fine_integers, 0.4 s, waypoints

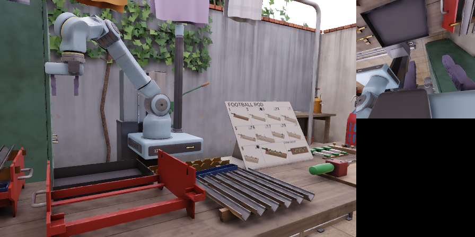R 370 -416 293, 0 0 -100, -3 -100 0, 51. Camera 1198 -473 295, -88 46 -10, 46 89 2
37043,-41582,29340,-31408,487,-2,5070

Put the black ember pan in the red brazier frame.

36356,-39572,27289,-30465,7731,-26,1370
